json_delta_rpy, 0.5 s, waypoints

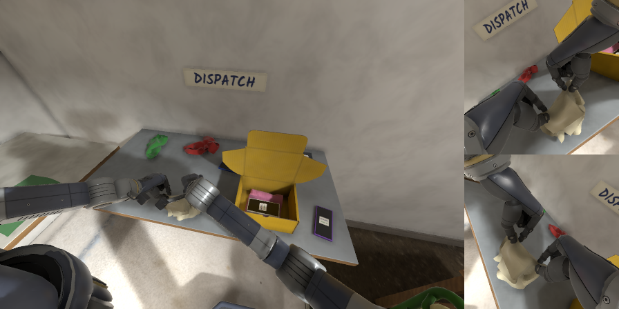R 453 243 135, 10 17 -98, 82 54 17, 0, tips 16 41 124, 16 56 125, 7 45 63, -10 42 56, -22 42 51. L 443 326 136, 14 -20 -97, -97 17 -17, 0, tips 15 -34 124, 17 -50 125, 6 -45 63, -10 -43 56, -22 -42 51. Base. Head 10 42. Camera 116 17 683, 73 13 -67, 17 -98 0

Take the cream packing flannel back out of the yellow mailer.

{"right": {"position": {"x": 82.1, "y": 0.0, "z": -74.2}, "rotation": {"roll": -0.5, "pitch": 2.2, "yaw": 0.1}, "thumb": {"thumb_x": 0.5, "thumb_y": 9.9, "thumb_z": -3.4}, "index": {"index_x": 1.4, "index_y": -9.7, "index_z": -3.4}, "middle": {"middle_x": 0.0, "middle_y": 0.0, "middle_z": -0.2}, "ring": {"ring_x": -0.1, "ring_y": 0.3, "ring_z": -0.2}, "little": {"little_x": 0.6, "little_y": -0.7, "little_z": 0.2}}, "left": {"position": {"x": 82.9, "y": 1.0, "z": -74.8}, "rotation": {"roll": -0.2, "pitch": 2.6, "yaw": -0.1}, "thumb": {"thumb_x": 0.8, "thumb_y": -12.9, "thumb_z": -4.2}, "index": {"index_x": 2.6, "index_y": 12.7, "index_z": -5.3}, "middle": {"middle_x": 0.0, "middle_y": 0.0, "middle_z": -0.2}, "ring": {"ring_x": -0.1, "ring_y": -0.2, "ring_z": -0.2}, "little": {"little_x": 0.6, "little_y": 0.6, "little_z": 0.5}}, "base": {"forward": 0.1, "left": 0.1, "turn_left": 0.0}}
